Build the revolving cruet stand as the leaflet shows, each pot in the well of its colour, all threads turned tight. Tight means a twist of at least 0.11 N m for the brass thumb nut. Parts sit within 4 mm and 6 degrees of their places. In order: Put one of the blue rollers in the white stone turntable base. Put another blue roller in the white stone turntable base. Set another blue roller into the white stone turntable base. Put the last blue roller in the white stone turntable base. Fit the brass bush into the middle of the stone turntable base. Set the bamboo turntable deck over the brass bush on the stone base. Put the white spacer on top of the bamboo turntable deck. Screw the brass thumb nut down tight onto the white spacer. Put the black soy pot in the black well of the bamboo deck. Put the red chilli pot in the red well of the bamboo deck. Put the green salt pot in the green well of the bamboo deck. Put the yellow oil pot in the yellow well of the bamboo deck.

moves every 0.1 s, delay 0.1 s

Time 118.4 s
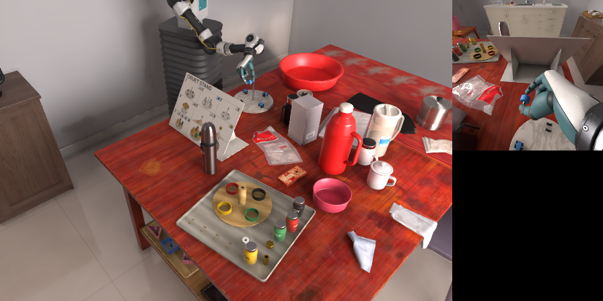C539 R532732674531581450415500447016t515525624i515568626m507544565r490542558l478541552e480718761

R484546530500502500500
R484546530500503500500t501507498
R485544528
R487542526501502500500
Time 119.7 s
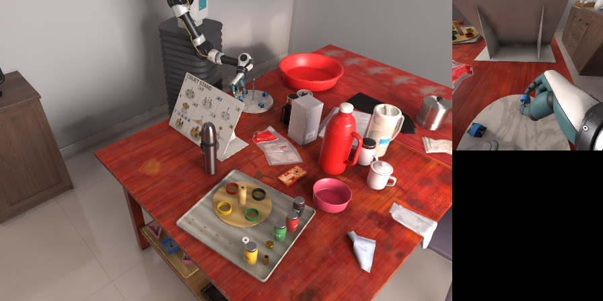C539 R522767693528581448412500452016t515525624i515568626m507544565r490542558l478541552e467733778

R500509501
R500509501
R500509501
R500505501
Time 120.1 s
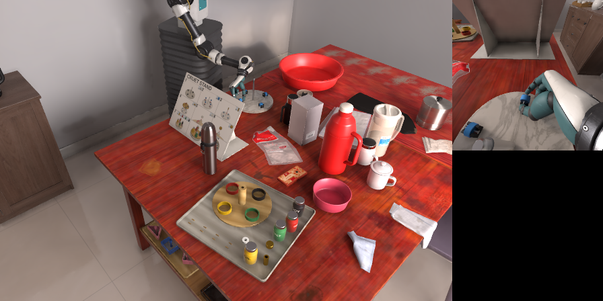C539 R522772693527581448412499453016t515525624i515568626m507544565r490542558l478541552e468732777

hold
hold
Rt501505500i501494499
Rt500502500i500498500
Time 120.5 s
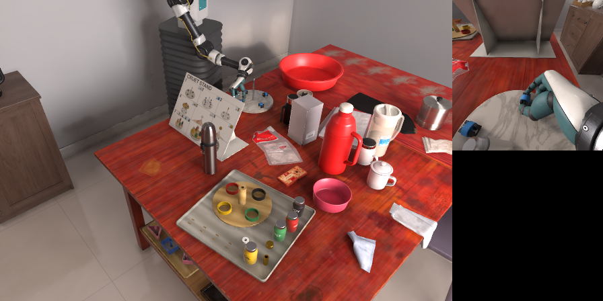C539 R522773693527581448412499453016t515525624i515568626m507544565r490542558l478541552e468732777

Rt500499500i500501500
R499497502t500497500i500503500
R496489507t500495500i500505500
R493478510500499500500t500494500i500507500m500500504r500498503l500499503
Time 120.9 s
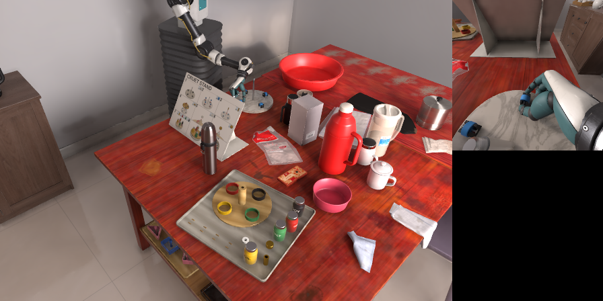C539 R522773693527581448412499453019t515523624i515569626m507544565r490542558l478541552e468732777

R489463504499493500500t500497500i500504500m499500506r500497504l500499504
R486452494499487500500m499500506r500499506l500499502
R485447484500482500500m500500505l500500502
R485446480500481500500r500501503
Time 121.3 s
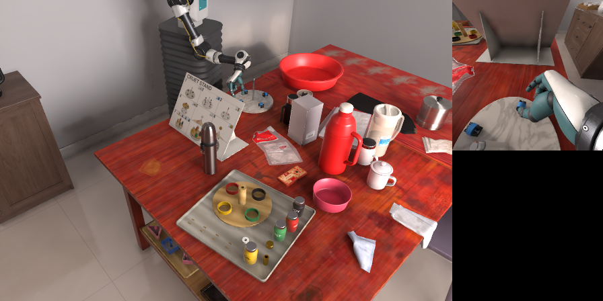C539 R518761694531581450416499446026t515518624i515575626m506544570r490540562l478540555e462735780

R486445478499480500500m500500502r500500502l500500503
R486446479499480500500r500500502
R486446479500480500500m500500501
R486445478500479500500m500500501l501500501
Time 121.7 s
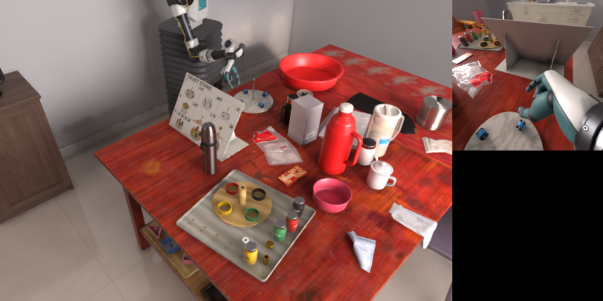C539 R513741686544581460433499425026t515518624i515575626m506544573r490540565l478540558e453737771

R486445478500479500500
R487446479500480500500
R487448480500481500500l500499501
R488451482500482499500
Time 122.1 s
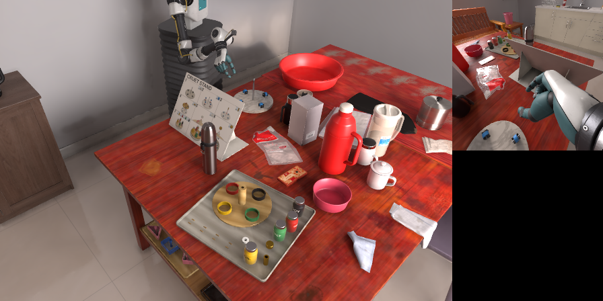C539 R508720677553581474457499410026t515518624i515575626m506543574r490540566l479540559e441730750

R490460486500485499500
R494471491500489500500
R497485497
hold
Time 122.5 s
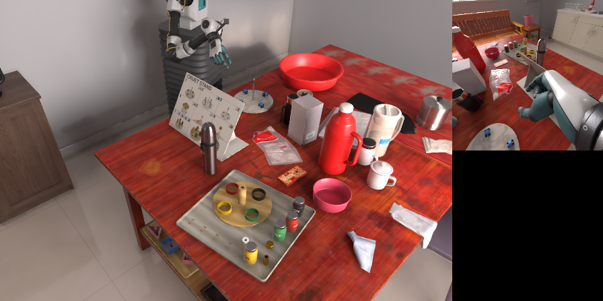C539 R504704671557581486476499403026t515518624i515575626m506543574r490540566l478539560e425716732

hold
hold
hold
hold
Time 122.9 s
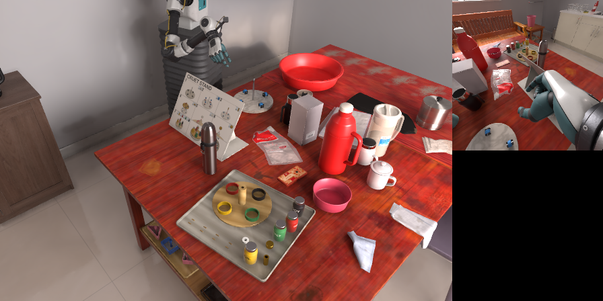C539 R504703671557581486478499402026t515518624i515575626m506543574r490540566l478539560e424715730

hold
B500499500
B499497501
B498494501
B498491502
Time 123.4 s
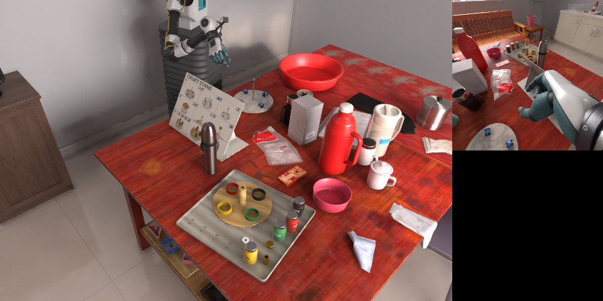C539 R504703671557581486478499402026t515518624i515575626m506543574r490540566l478539560e424715730

B497489502
B496487503
B496484503
B495482504
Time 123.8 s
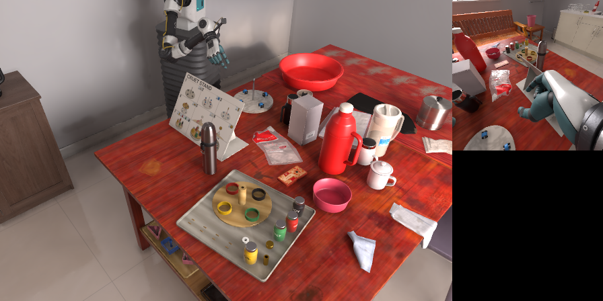C539 R501703667557581487479499402026t515518624i515575626m506543574r490540566l478539560e421715727

B495480504
R500498501 B494478505
B493475505
B492473505
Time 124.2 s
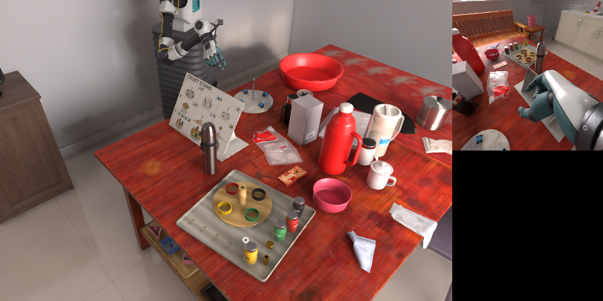C539 R497703662558581488480499402026t515518624i515575626m506543574r490540566l478539560e417715720

B492470505
B492468506
B492467507
B491466507
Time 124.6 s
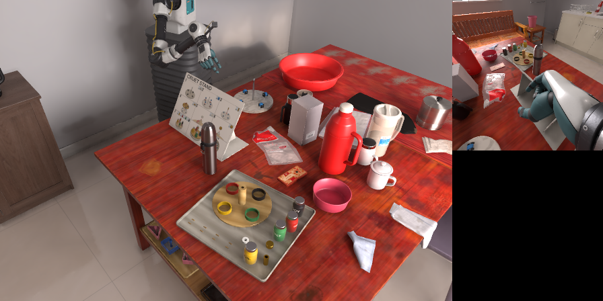C539 R490703652558581489482499402026t515518624i515575626m506543574r490540566l478539560e408714708

B490464508
B490462508
B490460508
B489458508
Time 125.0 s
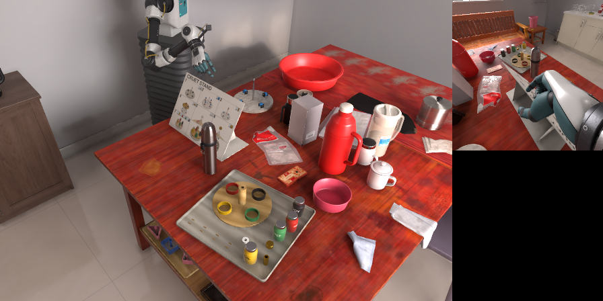C539 R484703643558581490484499401026t515518624i515575626m506543574r490540566l478539560e402715699

B488457509
B488455509
B488454509
B488454509
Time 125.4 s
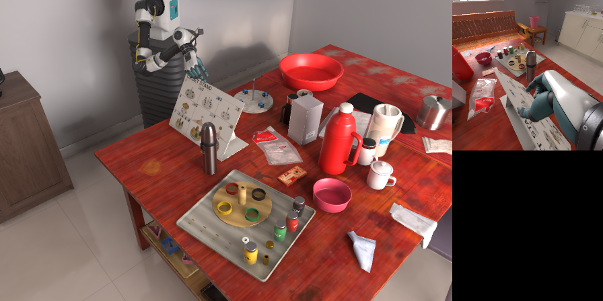C539 R475703631558581491486499401026t515518624i515575626m506543574r490540566l478539560e392715685

B488453510
B488452510
B487451510
B487450510
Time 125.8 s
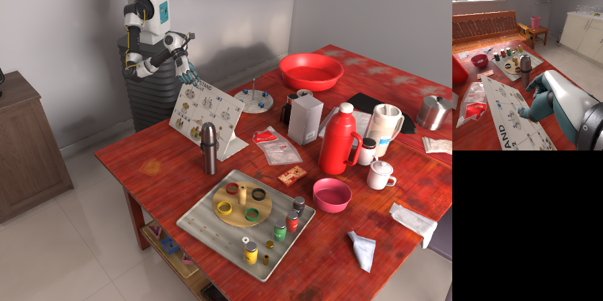C539 R467703617559581493489499401026t515518624i515575626m506543574r490540566l478539560e382715669

B487450510
B487449510
B486450510
B486449510
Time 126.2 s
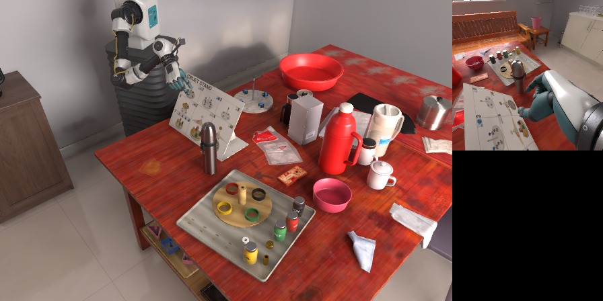C539 R458703602559581495492499400026t515518624i515575626m506543574r490540566l478539560e372715652

B487449511
B487449511
B487450510
B486449510
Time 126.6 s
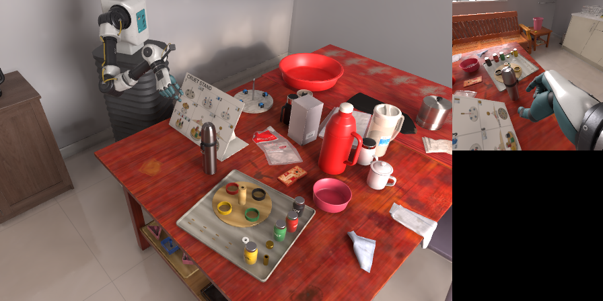C539 R450703587559581496495499400026t515518624i515575626m506543574r490540566l478539560e362715634

B487450510
B487450510
B487451510
B487452510
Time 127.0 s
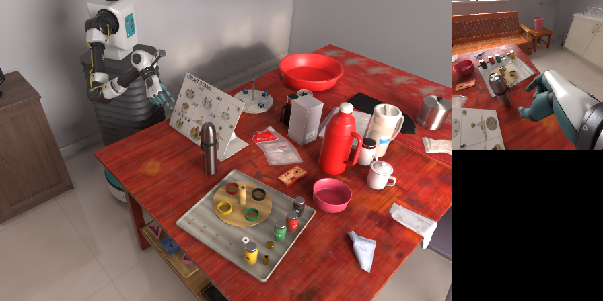C539 R442703572559581498498499400026t515518624i515575626m506543574r490540566l478539560e353715616

B488453510
B488454509
B489455509
B489457509
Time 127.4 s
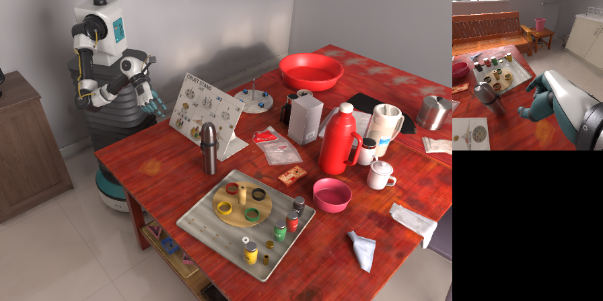C539 R435703557559581500501499400026t515518624i515575626m506543574r490540566l478539560e345715599

B489458508
R501498502 B489460508
B489460508
B490462508
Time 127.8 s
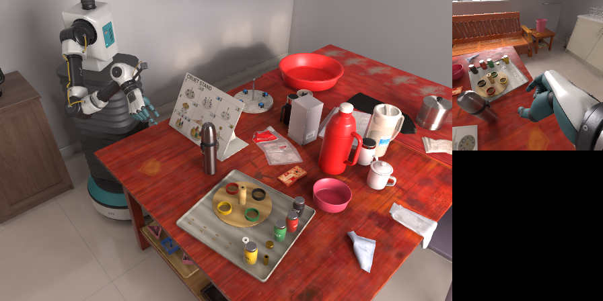C539 R429703543559581501503499400026t515518624i515575626m506543574r490540566l478539560e337715580

B491464507
B491466507
B491468506
B492471506
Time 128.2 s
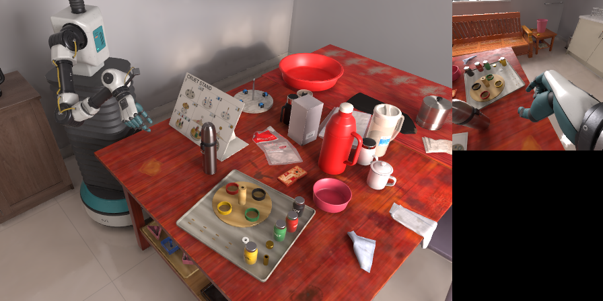C539 R425703533559581503505499400026t515518624i515575626m506543574r490540566l478539560e333715570

B493472506
B493474505
B494476505
B494479504
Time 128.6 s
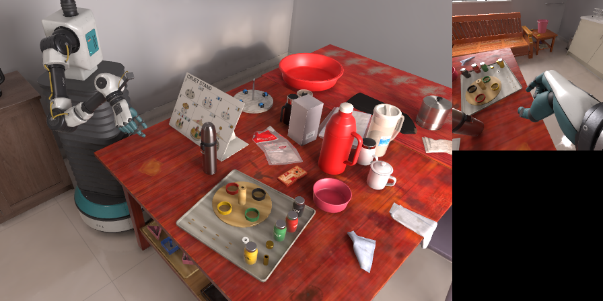C539 R422703524559581503507499400026t515518624i515575626m506543574r490540566l478539560e329715560

B495481504
B495483503
B496486503
B497488503
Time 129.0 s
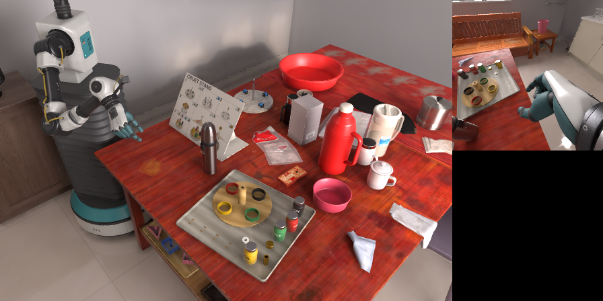C539 R419703518559581504508499400026t515518624i515575626m506543574r490540566l478539560e326715553

B498491502
B498493501
B499495501
hold
